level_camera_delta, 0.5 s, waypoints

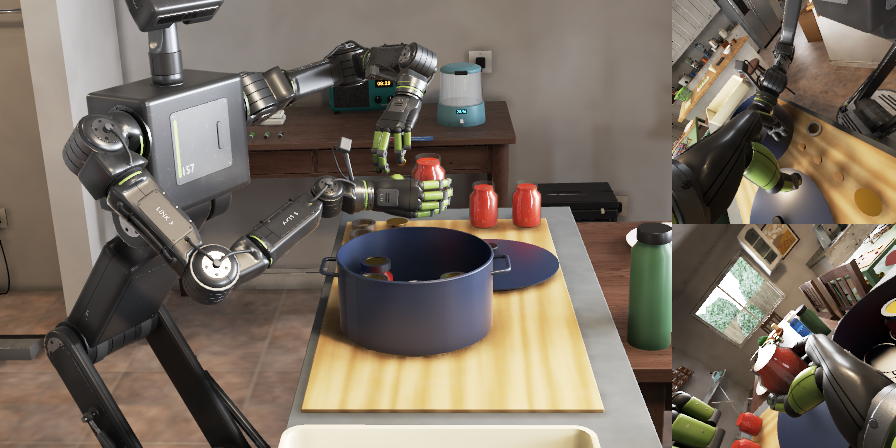R 162 608 1981, 69 8 72, 72 0 -69, 52, tips 16 13 124, 21 80 125, 4 81 125, -12 82 122, -28 84 109. L 85 593 2085, -1 100 -1, 50 1 87, 62, tips 15 -8 124, 24 -85 126, 7 -85 126, -10 -40 66, -21 -39 59. Base. Camera 1634, -2 33 94, 100 5 0

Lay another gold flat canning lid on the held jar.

R500499500499501500485t501537490i500479497m500490498r500495499l501496501 L495607570500527501501t500500500i500499500m500500500r500500500l500500500 B500500500
